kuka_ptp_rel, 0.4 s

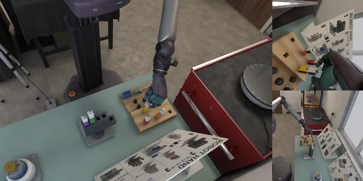R joints -58 84 -54 100 57 6 -13, 558 -3 113, -8 -55 -83, 99 -14 -1, 17, tips 15 24 124, 16 70 125, 6 43 74, -10 40 66, -22 39 59. Torso joints 871. Base. Camera 816 -347 839, -39 38 -84, 57 81 11

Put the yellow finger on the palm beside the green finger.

PTP_REL {A1 -0.01, A2 0.63, A3 0.14, A4 -0.38, A5 0.10, A6 -0.04, A7 0.43}
GRIP(9.6)
SET_thumb({thumb_x 0.0, thumb_y 5.7, thumb_z 0.0})
SET_index({index_x -0.5, index_y -6.8, index_z 0.2})
